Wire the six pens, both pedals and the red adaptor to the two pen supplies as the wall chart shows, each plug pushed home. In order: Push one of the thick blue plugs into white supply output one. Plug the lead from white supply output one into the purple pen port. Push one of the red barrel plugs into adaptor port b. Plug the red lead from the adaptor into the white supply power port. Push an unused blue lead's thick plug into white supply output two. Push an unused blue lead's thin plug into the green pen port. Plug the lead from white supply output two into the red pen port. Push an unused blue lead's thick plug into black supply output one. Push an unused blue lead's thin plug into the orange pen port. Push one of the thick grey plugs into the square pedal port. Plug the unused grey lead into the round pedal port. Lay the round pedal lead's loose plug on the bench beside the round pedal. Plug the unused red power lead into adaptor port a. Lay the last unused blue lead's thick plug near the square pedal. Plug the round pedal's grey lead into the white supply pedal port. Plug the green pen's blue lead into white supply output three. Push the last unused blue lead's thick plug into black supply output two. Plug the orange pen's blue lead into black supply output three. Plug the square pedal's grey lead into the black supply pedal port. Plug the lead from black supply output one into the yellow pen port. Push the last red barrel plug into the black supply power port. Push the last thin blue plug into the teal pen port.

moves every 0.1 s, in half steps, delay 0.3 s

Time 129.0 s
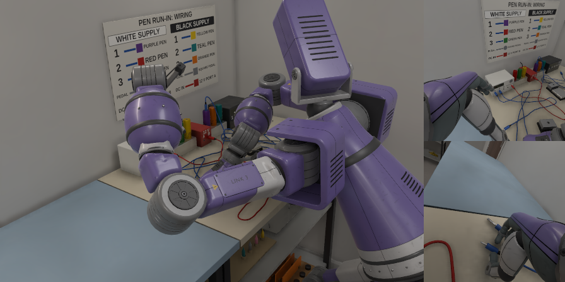C524 R496667505502600494405500469010t517529606i518565607m507543574r490540566e548601583 L465597499537587533567500426096t515512623i521394624m504394625r487393622e477602407

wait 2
Rt500504501i500496501
hold
Rt500504500i500496500
Rt500503500i500495500
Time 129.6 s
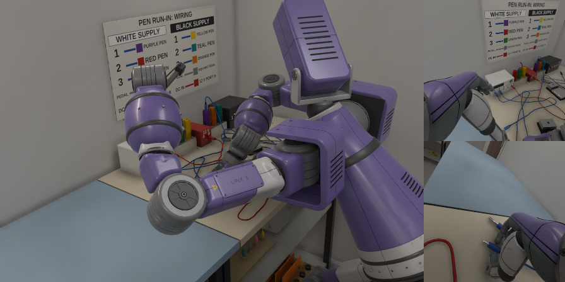C524 R496667504502600494405500469009t517529606i518564607m507543574r490540566e547601583 L465597499537587533567500426096t515512623i521394624m504394625r487393622e477602407

hold
Rt500502500i500496500
Rt500502500
Rt501502498i501497498r500500499
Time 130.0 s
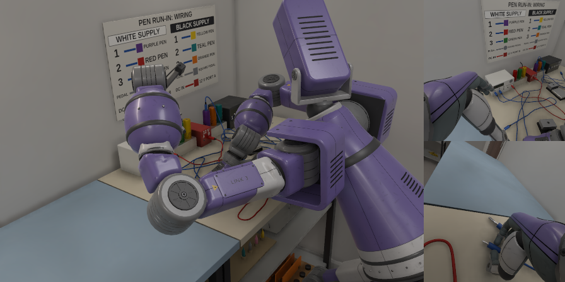C524 R496667504502600494405500469002t517534606i518558607m507543574r490540566e547601583 L465597499537587533567500426096t515512623i521394624m504394625r487393622e477602407

Rt501510494i502490494m500500497r500500497
Rt503517489i504483489
Rt503518489i504483489m500500497r500500497
Rt503519490i504482489m500500497r500500497
